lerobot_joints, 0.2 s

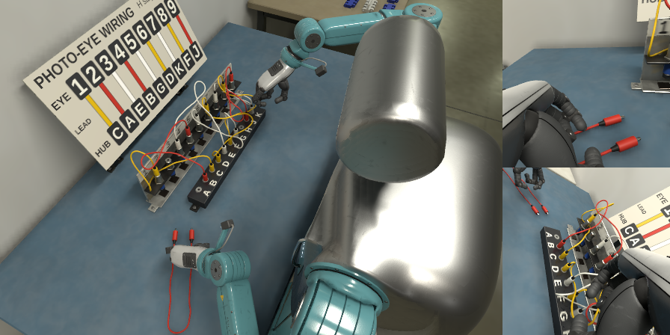R joints 121 90 -118 125 96 -51 -14, 388 -319 193, 1 0 -100, 70 72 1, 14, tips 18 27 107, 17 67 108, 6 44 74. L joints 8 30 -40 129 -9 -74 95, 415 115 46, 29 -49 -82, -86 -51 0, 14, tips 17 -26 106, 18 -67 108, 6 -43 74. Torso joints 351. Base. Camera 101 389 909, 27 -54 -80, -90 -44 0
{"right_j1.pos": 120.8, "right_j2.pos": 90.1, "right_j3.pos": -118.0, "right_j4.pos": 125.4, "right_j5.pos": 96.5, "right_j6.pos": -51.3, "right_j7.pos": -13.6, "right_grip.pos": 15, "right_thumb_x.pos": 17.6, "right_thumb_y.pos": 26.6, "right_thumb_z.pos": 106.6, "right_index_x.pos": 17.5, "right_index_y.pos": 67.4, "right_index_z.pos": 107.7, "right_middle_x.pos": 6.1, "right_middle_y.pos": 43.7, "right_middle_z.pos": 74.2, "left_j1.pos": 8.1, "left_j2.pos": 30.1, "left_j3.pos": -40.5, "left_j4.pos": 129.5, "left_j5.pos": -8.9, "left_j6.pos": -74.0, "left_j7.pos": 94.7, "left_grip.pos": 15, "left_thumb_x.pos": 17.4, "left_thumb_y.pos": -26.2, "left_thumb_z.pos": 106.4, "left_index_x.pos": 17.7, "left_index_y.pos": -67.1, "left_index_z.pos": 107.6, "left_middle_x.pos": 6.3, "left_middle_y.pos": -43.4, "left_middle_z.pos": 73.9, "t1.pos": 350.8, "forward.pos": 0.0, "left.pos": 0.0, "turn_left.pos": 0.0}

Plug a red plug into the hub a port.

{"right_j1.pos": 120.7, "right_j2.pos": 90.1, "right_j3.pos": -118.0, "right_j4.pos": 125.3, "right_j5.pos": 96.5, "right_j6.pos": -51.3, "right_j7.pos": -13.6, "right_grip.pos": 15, "right_thumb_x.pos": 17.5, "right_thumb_y.pos": 27.0, "right_thumb_z.pos": 106.6, "right_index_x.pos": 17.6, "right_index_y.pos": 66.8, "right_index_z.pos": 107.6, "right_middle_x.pos": 6.0, "right_middle_y.pos": 43.7, "right_middle_z.pos": 74.3, "left_j1.pos": 9.3, "left_j2.pos": 27.5, "left_j3.pos": -41.6, "left_j4.pos": 126.0, "left_j5.pos": -10.1, "left_j6.pos": -73.0, "left_j7.pos": 94.5, "left_grip.pos": 15, "left_thumb_x.pos": 17.4, "left_thumb_y.pos": -26.9, "left_thumb_z.pos": 106.4, "left_index_x.pos": 17.6, "left_index_y.pos": -66.6, "left_index_z.pos": 107.3, "left_middle_x.pos": 6.3, "left_middle_y.pos": -43.4, "left_middle_z.pos": 74.0, "t1.pos": 350.8, "forward.pos": -0.1, "left.pos": -0.1, "turn_left.pos": 0.0}
